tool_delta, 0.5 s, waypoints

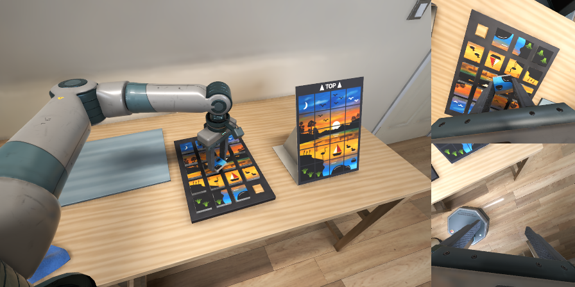R 538 338 100, 0 100 0, 96 0 -29, 128. L 4 539 460, -1 100 0, -68 0 -73, 50. Base. Head 17 44. Camera 612, 0 70 72, 100 0 0

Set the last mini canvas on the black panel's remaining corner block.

R500500500500500500500 L628467508500500550494 B500500500
